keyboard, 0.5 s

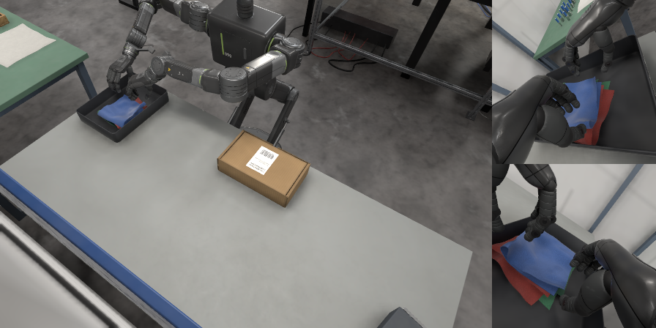R -508 976 1123, -9 90 -42, -46 -41 -78, 50, tips 15 14 124, 21 79 125, 4 80 125, -12 80 122, -28 82 109. L -411 951 1050, -14 99 0, 98 14 -15, 28, tips 15 -26 124, 21 -68 125, 4 -68 125, -12 -69 122, -28 -71 109. Base. Camera 1883, 2 80 59, 100 -3 0

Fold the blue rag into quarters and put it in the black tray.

L> a6 f17 s1 k7 e12 l7
